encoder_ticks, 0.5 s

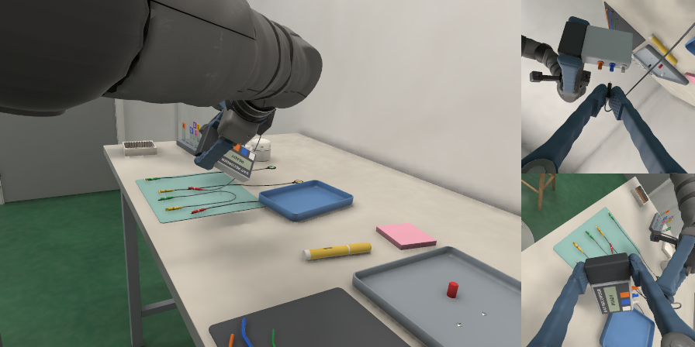R joints 76 36 -88 98 -70 63 -142, 456 38 158, -29 77 -58, 33 64 69, 58. L joints 39 50 -50 94 -56 61 111, 534 108 180, 9 -99 -14, 84 16 -52, 4. Camera 411 -622 320, 19 93 -31, 98 -19 5
2908,2456,1043,3159,1249,2763,432,58,2496,2622,1484,3117,1410,2746,3313,4

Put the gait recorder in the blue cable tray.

2908,2456,1043,3159,1249,2763,431,49,2492,2617,1480,3119,1408,2738,3313,0
